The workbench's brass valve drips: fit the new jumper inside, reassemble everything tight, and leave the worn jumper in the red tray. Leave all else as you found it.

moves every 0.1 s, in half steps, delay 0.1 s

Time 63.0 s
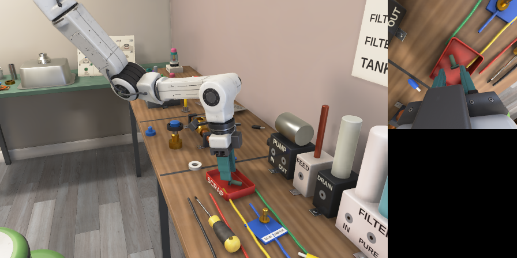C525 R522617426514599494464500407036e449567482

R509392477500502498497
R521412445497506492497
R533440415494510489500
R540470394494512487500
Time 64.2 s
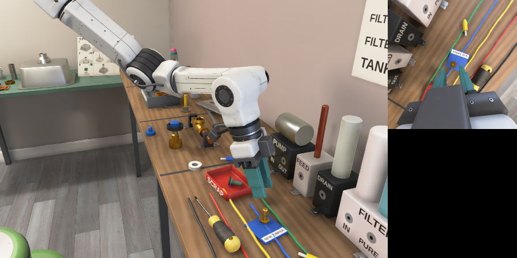C525 R538605387529594483451500413033e467554461

hold
R500502502
hold
hold
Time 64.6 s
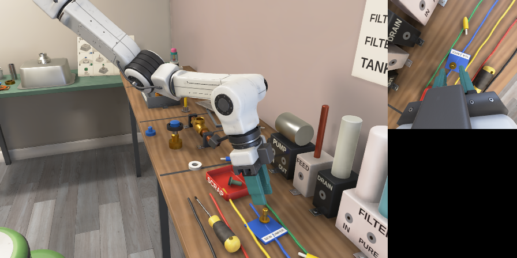C525 R538609387530594483451500413033e466555460

hold
R506512497
R513526494500500500493
R513534494
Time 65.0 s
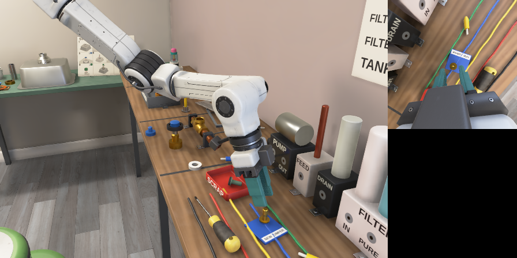C525 R539611387530594483451500413033e466554460

R508534497
R504532497
R502528500
R500518500
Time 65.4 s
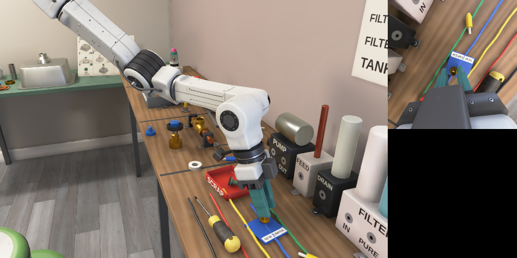C525 R540618386530594483451500413026e466554457

hold
hold
R500498500500500500474
hold
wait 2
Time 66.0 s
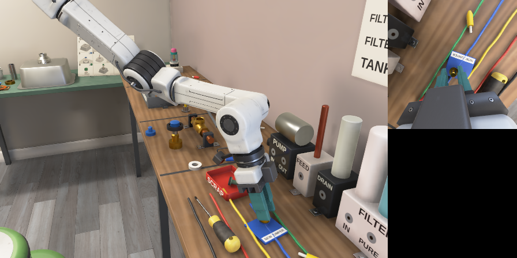C525 R540620386530594483451500413026e466554456

hold
hold
hold
hold
R498484500
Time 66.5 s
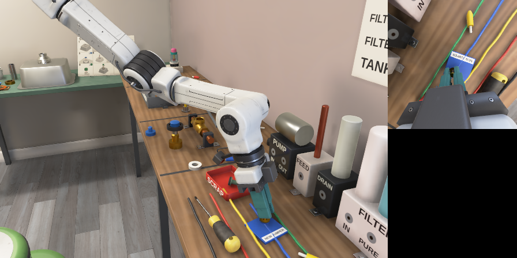C525 R540620386530594483451500413011e466554456

R498464500
R500434500
R499412506
R493400525500494500500e511490535
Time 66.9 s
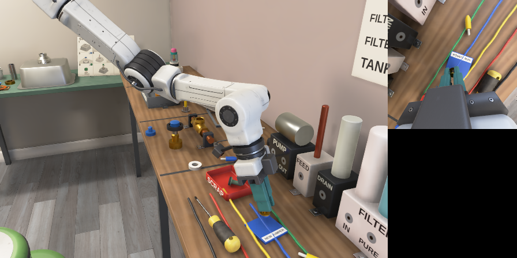C525 R540613386530594483451500413011e467554458

R486404548500488500500e504498548
R478428578500482500500e488514560
R471458601500476502500
R469482613500472502500
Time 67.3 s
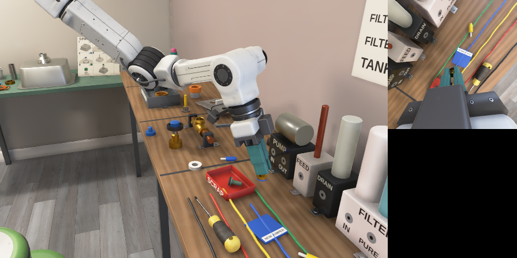C525 R537594395531594485458500409011e466554468

R467494615502470500500
R465500618502470500500
R465500618500470502500
R465500618500472502500
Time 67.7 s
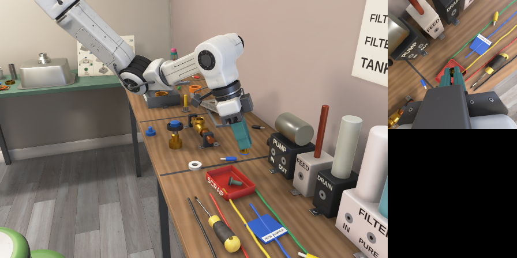C525 R532592416534594491474500403011e455563480

R465498618502472502500e435532541
R465498618502470500500e436530535
R465498618500470500500e435528527
R465500618500470502500
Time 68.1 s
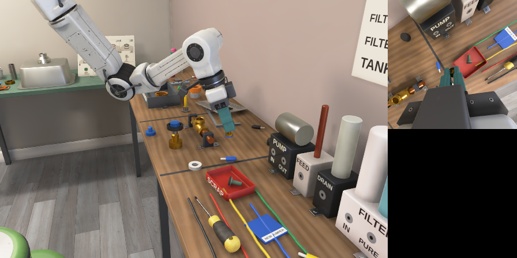C525 R524591444535594499497500400011e441570489

R465500618502470502500
R465500618502470502500
R465498618500472500500
R465498618500472500500
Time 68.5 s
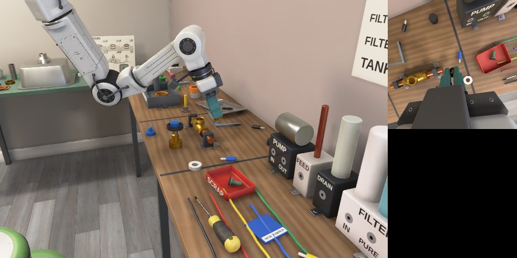C525 R517591465534594505516500401011e428575491

R465500618500470500500
R465502616502470502500e465506507
R466508611502472502500
R475532586500480500500
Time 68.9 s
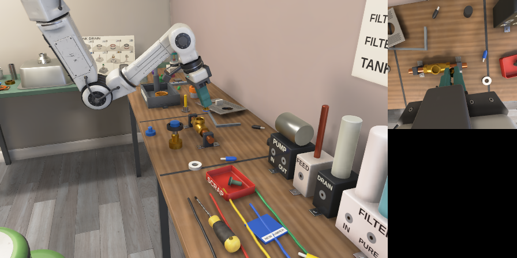C525 R509591492532594513538500408011e418578491

R483556555500486500500
R491556525
R497540508
R500522500
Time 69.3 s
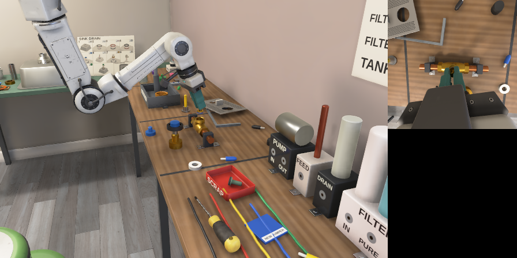C525 R505600505530594516548500413011e412581486

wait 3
R500498500
hold
R500498500
hold
R500498500
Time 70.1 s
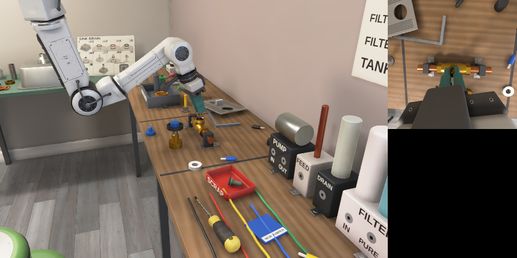C525 R505602505530594517548500412011e411581484

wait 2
R500500500
R500506500
R500510500
R500510500
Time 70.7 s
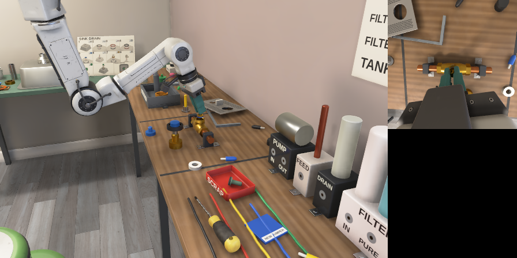C525 R505603505530594516548500412011e411581484

R498510500
R498510498
R500510498
R500510500
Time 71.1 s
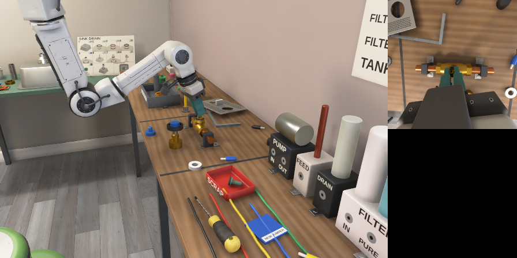C525 R505605505530594516548500412011e410582482

R500510500
R500508500
R500508500
hold
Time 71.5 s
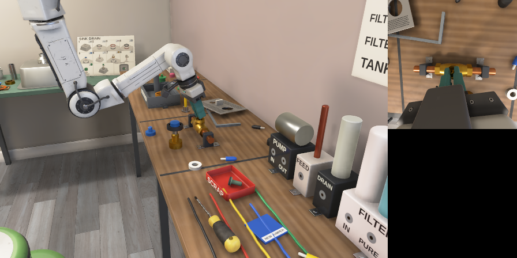C525 R505607505530594517548500412011e410582481

hold
R500500500
hold
hold
hold
R500500500500500500517
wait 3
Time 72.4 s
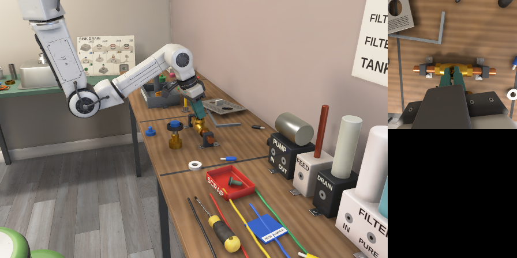C525 R505608506530594517548500412011e410582481

hold
hold
R500494500500500500540
R500484500500500500540
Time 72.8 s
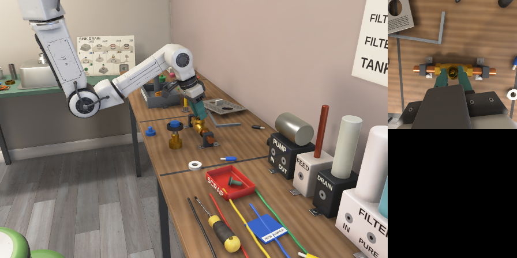C525 R505608506530594517548500412028e410582481

R498468498500498500534
R493444493502498498500
R484436484501498496500
R466458468505494491500
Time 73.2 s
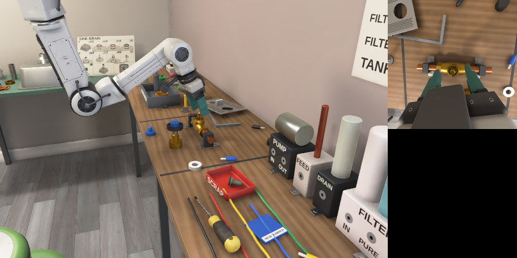C525 R504601505530594517549500413064e411581483

R454484454506490487500
R446496445508490485500
R440500441510488485500e428492324
R433506438512486486500e408476351
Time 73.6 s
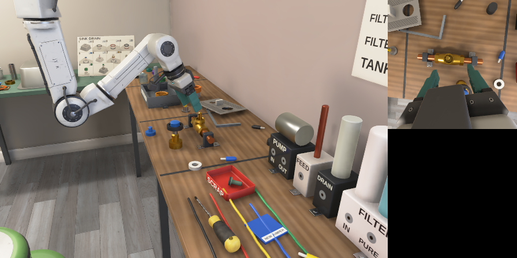C525 R496595496537590522554499416071e404584461

R434508440512488486500e397464375
R439508448513488488500e403454390
R454504460509492491500e425458421
R470502474505494493500
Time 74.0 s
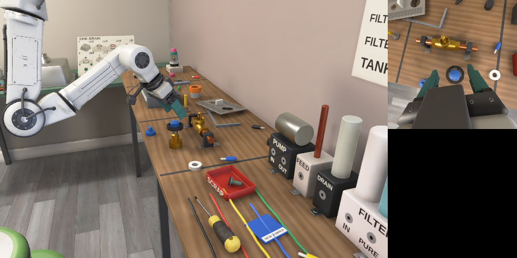C525 R483597484544584533561500421071e384577433

R486500488
R495502495
R500500500
hold
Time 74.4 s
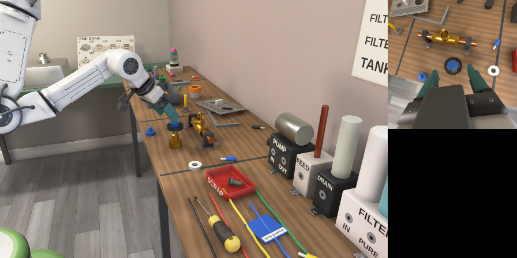C525 R479597481545581536563500422071e377573426

hold
R502512500504500497500
R502528502507500493500
R504550503510500487500
R506566503512500482500
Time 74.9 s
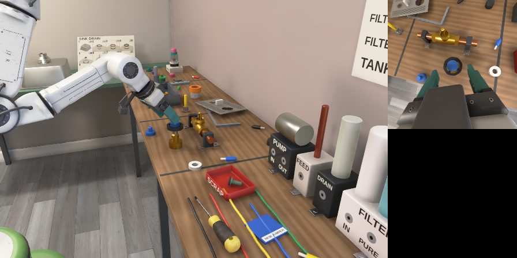C525 R479600481547580538563500422071e375572426

R511578507512500484500
R513580510509500491500
R516568514
R514550512502500498490
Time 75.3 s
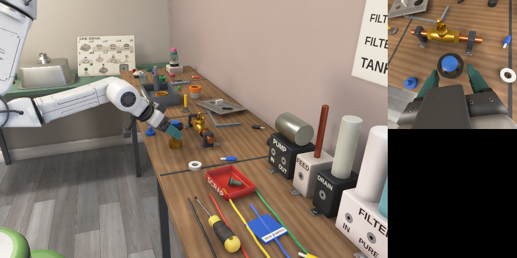C525 R481615482554571544563500422071e370570426

R513530510
R513518510
R509508507
hold
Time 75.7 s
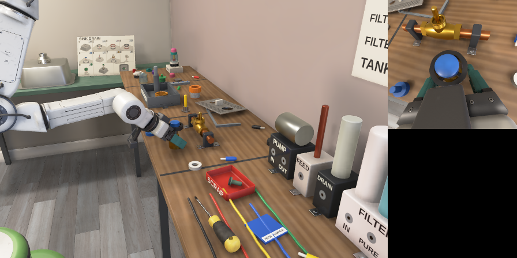C525 R484622485555570545563500422071e372573430

hold
R500500500500500500460
R500500500500500500460
R500500500500500500460
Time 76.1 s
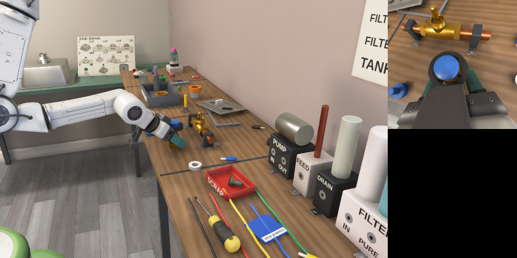C525 R485623485555570545563500422052e373573430

R500498500500500500490
R500498500500500500490
R500498500500500500490
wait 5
R500482500
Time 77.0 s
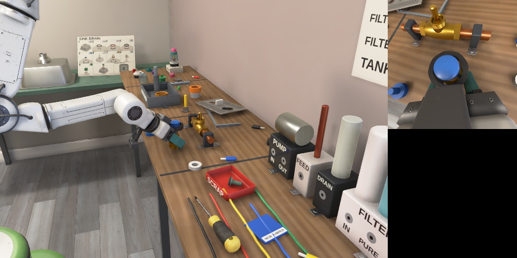C525 R485623485555571545563500422046e373573430

R500460500
R500430500
R500408502500498500500
R505402509500486500500
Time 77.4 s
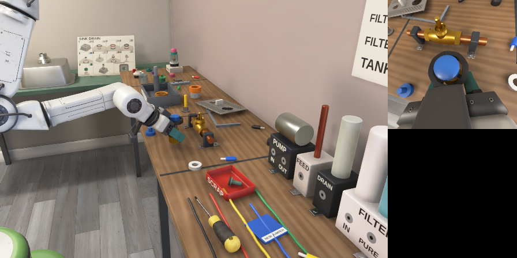C525 R485615485555571544563500422046e373573429

R514412516500470500500e557504476
R522438525500456500500e580506477
R524462531500446500500
R525482533500442500500
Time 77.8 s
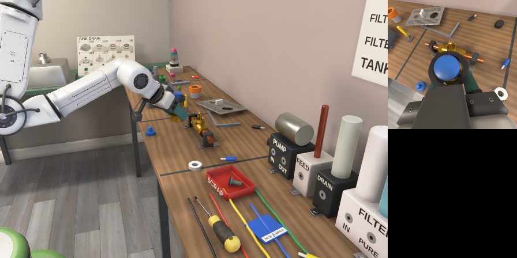C525 R487598488546571554576500435046e383573425

R524490531500442500500
R524492529500446500500
R524494527500448500500
R522496525500448500500
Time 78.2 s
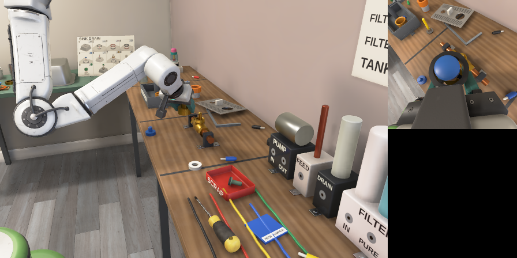C525 R492596494523571567595500468046e403575427

R524496525502448498500
R524494525502448498500
R524494527500446500500
R526494529500444500500
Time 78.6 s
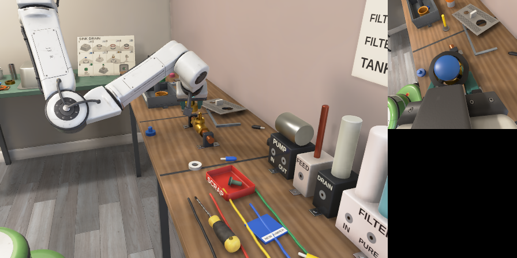C525 R497595500492571570599500511046e424570424

R526496529500442500500e621440514
R521506523502452500500
R512520517502470498500
R507524505500488498500
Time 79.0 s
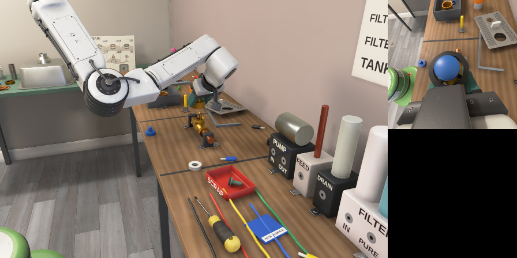C525 R501594506468571563589500545046e448558425

hold
R500502500
R498498500500500500500
hold
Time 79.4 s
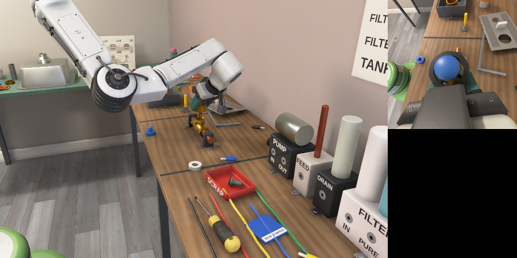C525 R503598507463571560585500553046e451557427

hold
hold
Re512482486
Re523462473
Re528452466
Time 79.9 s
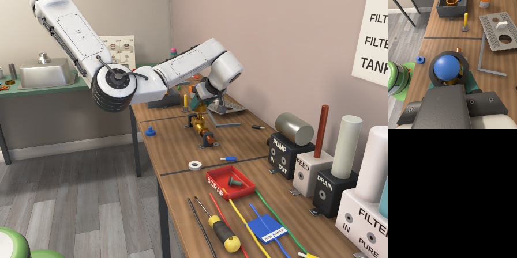C525 R503598507462571560585500553046e452555426

Re535440461
R502498498500500500500e534440465
Re531446474
hold
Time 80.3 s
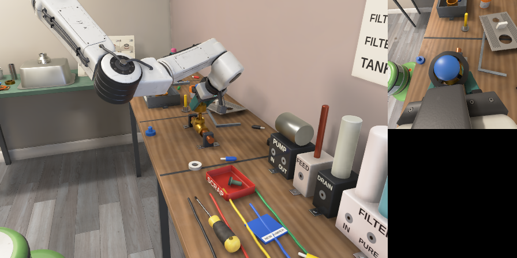C525 R502598507462571560585500553046e457547420

hold
hold
hold
R500508498
R498516498e491518509
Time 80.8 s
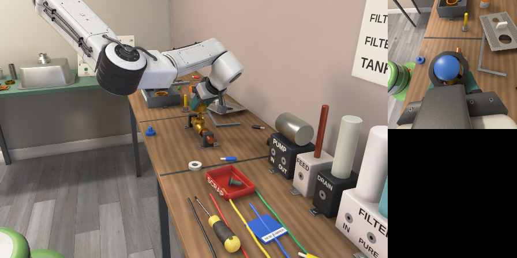C525 R503598507462571560585500553046e459543418

R498522498e488526514
R500522500e488526514
R500522500
R500518500
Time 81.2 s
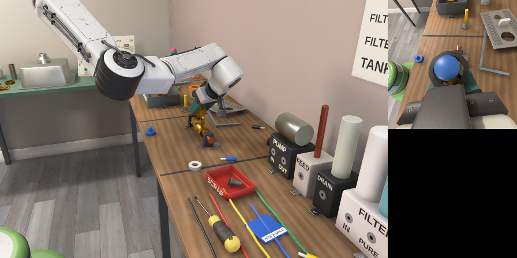C525 R502602507462571560585500553046e457547420

R500510500
hold
hold
hold
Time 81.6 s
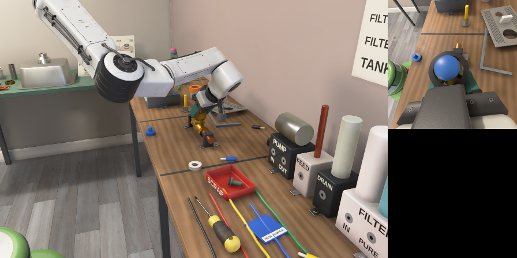C525 R502605507462571560585500553046e456548421

R500500498
R500504500
R500508500
R498508500
R498508500
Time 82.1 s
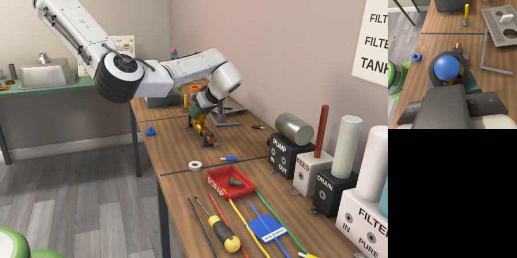C525 R503606507462571560585500553046e456548422

R500508500
R500508500
R500508500
hold
